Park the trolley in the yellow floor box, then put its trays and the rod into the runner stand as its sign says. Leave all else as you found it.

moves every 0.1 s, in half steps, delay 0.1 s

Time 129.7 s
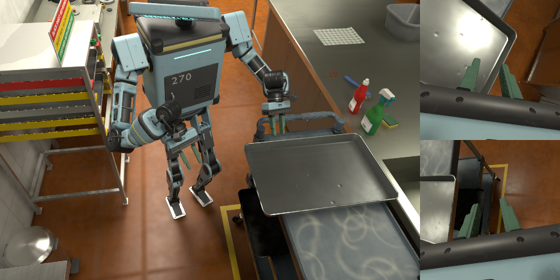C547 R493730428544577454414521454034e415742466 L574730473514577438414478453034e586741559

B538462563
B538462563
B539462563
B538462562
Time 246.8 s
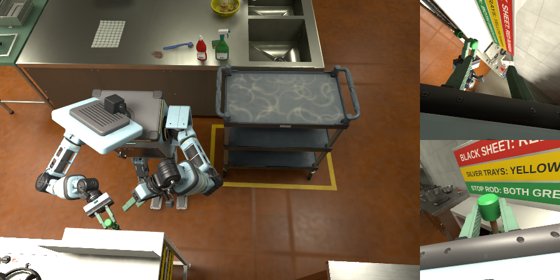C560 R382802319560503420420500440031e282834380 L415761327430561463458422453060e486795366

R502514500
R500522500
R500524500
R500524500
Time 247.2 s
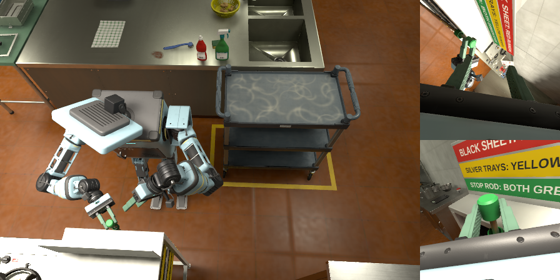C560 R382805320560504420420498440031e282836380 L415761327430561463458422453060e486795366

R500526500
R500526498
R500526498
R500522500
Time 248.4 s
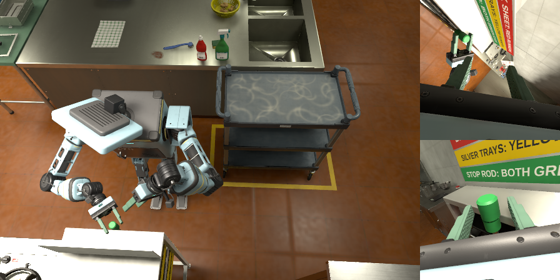C560 R382814319560503420420498440060e282842384 L415761327430561463458422453060e486795366

hold
R493500510
R478500529e471494516
R463496545
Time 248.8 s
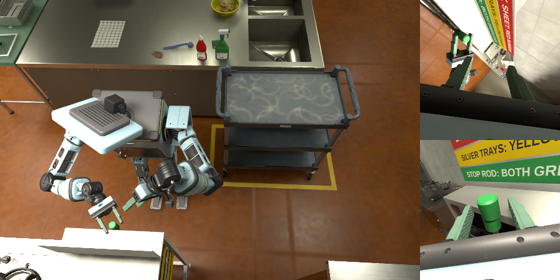C560 R382814320560504420420498440060e281842384 L415761327430561463458422453060e486795366

R457490545500496500500
R449480541502492502500
R436468536504488502500
R428458533504484502500
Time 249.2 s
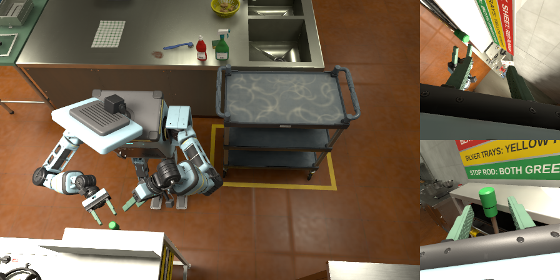C560 R372812329562504422422498437060e270838391 L415761327429561463458422453060e486795366

R426456533504482502500
R430458533504482502500
R436462530504482502500
R444466526504486502500e451416577
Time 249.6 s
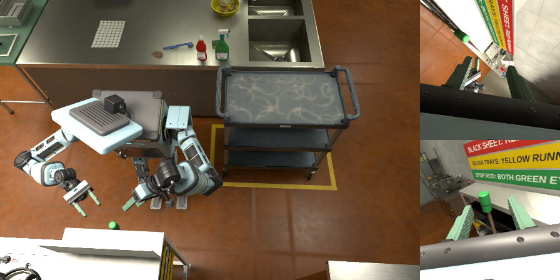C560 R357802337571508430430499428060e251821406 L414761327429561463458422453060e486795366

R467478514502492500500e475446546
hold
hold
R502502498
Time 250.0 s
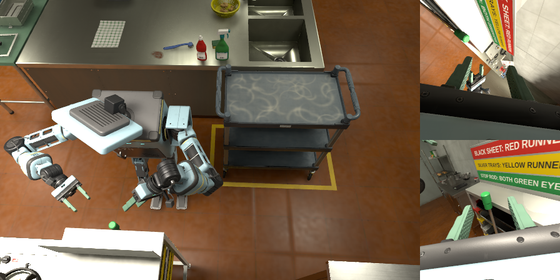C560 R349798340576509435435500424060e245810417 L415761327430561463458422453060e486795366

hold
hold
R500500500
hold
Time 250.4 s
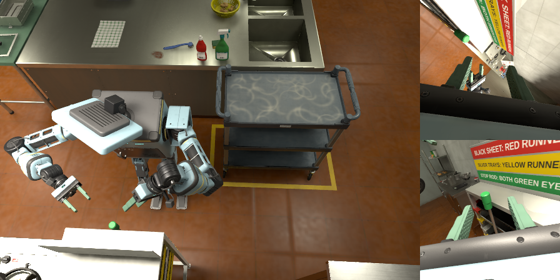C560 R349798340576509436435500424060e245810416 L415761327430561463458422453060e486795366

hold
hold
hold
hold
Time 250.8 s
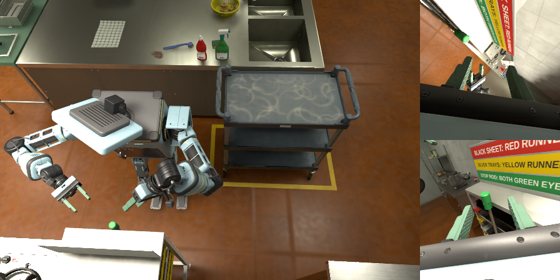C560 R349798340576509436435500424060e245810416 L415761327430561463458422453060e486795366

hold
hold
hold
hold
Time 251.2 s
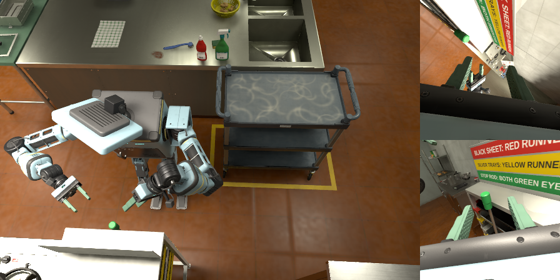C560 R349798340576509436435500424060e245810416 L415761327430561463458422453060e486795366

done
